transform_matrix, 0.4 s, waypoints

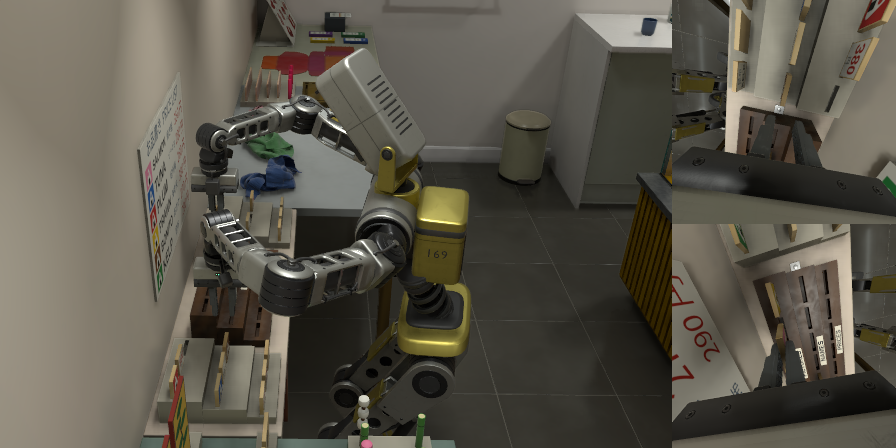R 491 -55 186, 0 0 -100, -99 -16 0, 7. L 373 263 138, 0 0 -100, 98 20 0, 26. Base. Camera -84 1521 1115, 15 -85 -50, -98 -18 3
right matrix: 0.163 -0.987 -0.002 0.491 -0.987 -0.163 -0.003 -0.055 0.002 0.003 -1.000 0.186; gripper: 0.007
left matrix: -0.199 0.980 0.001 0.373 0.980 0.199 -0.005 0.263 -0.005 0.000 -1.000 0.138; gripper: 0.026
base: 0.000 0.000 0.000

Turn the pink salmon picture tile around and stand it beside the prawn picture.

right matrix: 0.198 -0.980 0.001 0.491 -0.980 -0.198 -0.001 -0.051 0.002 -0.001 -1.000 0.149; gripper: 0.000
left matrix: -0.199 0.980 -0.001 0.362 0.980 0.199 0.000 0.295 0.000 -0.001 -1.000 0.106
